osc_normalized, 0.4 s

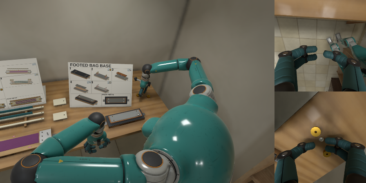R 447 -380 826, 0 -1 -100, 24 -97 1, 23, tips 0 -21 130, 12 19 130, -12 19 131. L 339 177 881, 0 0 -100, -50 -87 0, 14, tips 0 16 129, 12 -15 131, -12 -15 131. Base. Camera -6 478 1700, 38 -65 -66, -79 -60 14

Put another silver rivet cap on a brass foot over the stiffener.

[-0.001, -0.001, -0.015, 0.000, 0.000, 0.000, 0.64, 0.000, 0.000, 0.000, 0.000, 0.000, 0.000, 0.000, 0.000, 0.000, 0.000, 0.000, 0.000, 0.000, 0.000, 0.000, 0.78, 0.000, 0.000, 0.000, 0.000, 0.000, 0.000, 0.000, 0.000, 0.000, 0.000, 0.000, 0.000]
